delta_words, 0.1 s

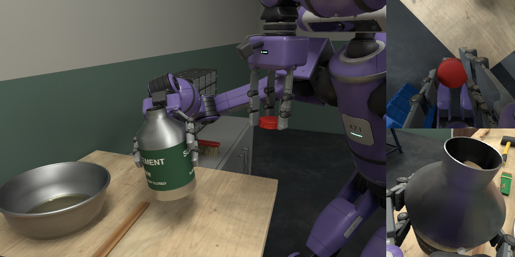R -59 245 558, 8 41 -91, -98 17 -1, 101. L 168 172 597, 0 100 0, -61 0 80, 40. Camera 411, 0 31 95, 100 1 0

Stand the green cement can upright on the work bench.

R right 38 down 19 away 2 ccw 3 tipleft 7 close 10 L right 0 close 9
